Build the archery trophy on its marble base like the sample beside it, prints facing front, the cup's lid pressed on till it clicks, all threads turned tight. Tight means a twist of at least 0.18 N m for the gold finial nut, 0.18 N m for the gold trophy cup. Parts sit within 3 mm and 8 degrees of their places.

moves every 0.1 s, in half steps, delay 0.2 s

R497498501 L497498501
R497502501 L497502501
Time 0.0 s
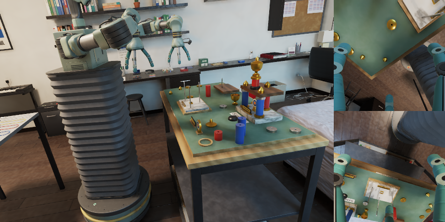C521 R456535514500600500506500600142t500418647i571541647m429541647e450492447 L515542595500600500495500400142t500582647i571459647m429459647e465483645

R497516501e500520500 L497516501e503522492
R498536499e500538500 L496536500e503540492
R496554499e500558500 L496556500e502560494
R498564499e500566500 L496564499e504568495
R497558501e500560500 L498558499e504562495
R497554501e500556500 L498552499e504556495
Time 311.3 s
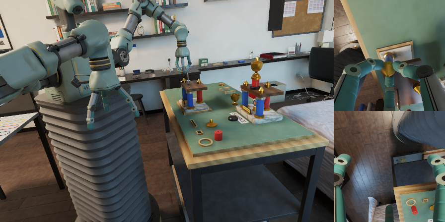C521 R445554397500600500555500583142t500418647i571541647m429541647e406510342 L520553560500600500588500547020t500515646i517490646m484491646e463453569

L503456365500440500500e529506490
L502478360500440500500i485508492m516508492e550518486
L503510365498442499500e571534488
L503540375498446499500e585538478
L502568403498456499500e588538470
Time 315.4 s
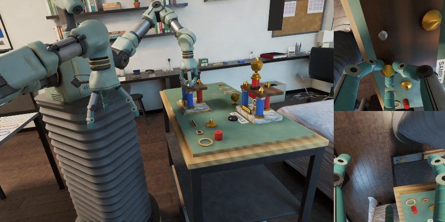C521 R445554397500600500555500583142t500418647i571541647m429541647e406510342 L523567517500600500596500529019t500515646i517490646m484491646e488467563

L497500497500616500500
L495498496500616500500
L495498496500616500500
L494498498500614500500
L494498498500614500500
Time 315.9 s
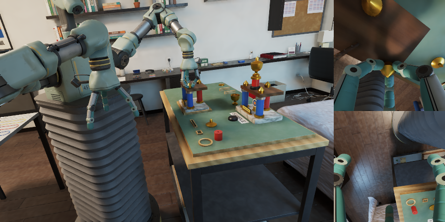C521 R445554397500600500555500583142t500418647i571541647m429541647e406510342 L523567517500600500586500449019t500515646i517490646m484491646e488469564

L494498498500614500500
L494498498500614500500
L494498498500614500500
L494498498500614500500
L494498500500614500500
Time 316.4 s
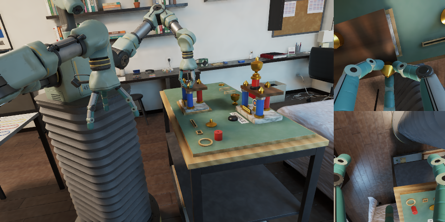C521 R445554397500600500555500583142t500418647i571541647m429541647e406510342 L522567516500600500521500402019t500515646i517490646m484491646e488471566

L494498500500614500500
L494498500500616500500
L494498500500616500500
L496498500500616500500
L496498500500614500500
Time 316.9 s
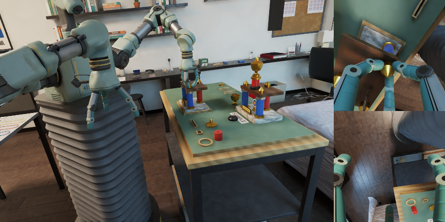C521 R445554397500600500555500583142t500418647i571541647m429541647e406510342 L522567517500600500442500418019t500515646i517490646m484491646e488472567

L496498500500614500500
L496498500500614500500m523510487
L495498502500614500500
L497498501500614500500
L497500501500614500500
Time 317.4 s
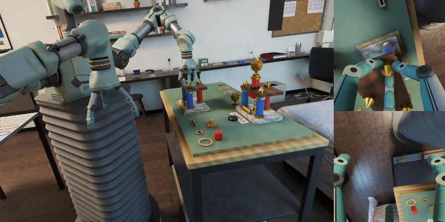C521 R445553397500600500555500583142t500418647i571541647m429541647e406510342 L521567517500600500401500487019t500515646i516490646m484491646e488472568

L497500501500598500500
L497498501500564500500
L496498499
hold
hold
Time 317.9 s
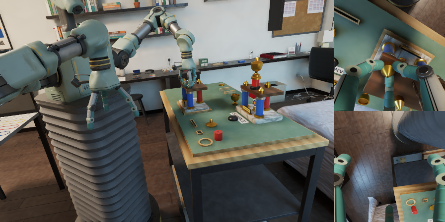C521 R445553397500600500555500583142t500418647i571541647m429541647e406510341 L522567518500600500411500545019t500515646i516490646m484491646e488473569

L496496499t500488494i483510490m519508490
Lt500496498i493504497m508503497
Lt500501500i501500500m499500500
Lt500502500i502499500m499499500
Lt500503500i503498500m498498500
Lt500504500i503498500m497498500
L497498501t500507500i504498500m496497499
Li502499500
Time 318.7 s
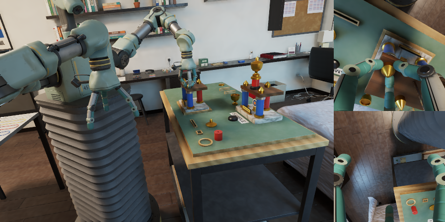C521 R445554397500600500555500583142t500418647i571541647m429541647e406510341 L522567517500600500411500546025t500518646i519489646m481489647e488473569

Lm499499500
hold
hold
L499490497
L500484496500496500500
L500482496500460500500t500501500
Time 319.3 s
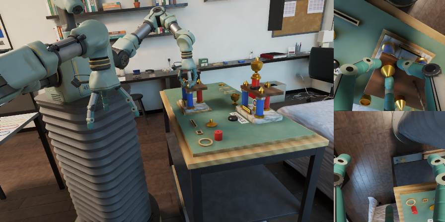C521 R445554397500600500555500583142t500418647i571541647m429541647e406510342 L522567517500600500411500546034t500524646i521487646m478487647e488473569

L499488497500416500500i500500501
L498494499500378500500
L498496499500364500500
L497496501500360500500
L496496499501360498500
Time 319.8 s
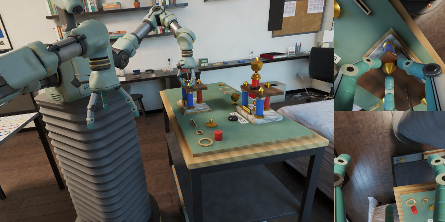C521 R445554397500600500555500583142t500418647i571541647m429541647e406510342 L522565517500600500400500491034t500525646i522487647m478487647e487471568

L496496499501358498500
L496498499501358498500
L498498499498358499500
L498498499498360499500
L498496499498360499500
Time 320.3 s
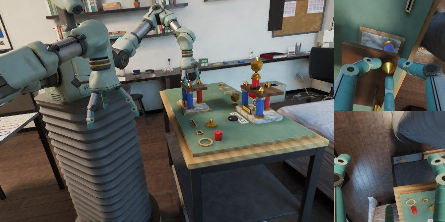C521 R445554397500600500555500583142t500418647i571541647m429541647e406510342 L522565517500600501456500410034t500525646i521487647m478487647e487470566

L497496501501360498500
L497496501501358498500
L497496501500358500500
L498498499500358500500
L498498499500358500500
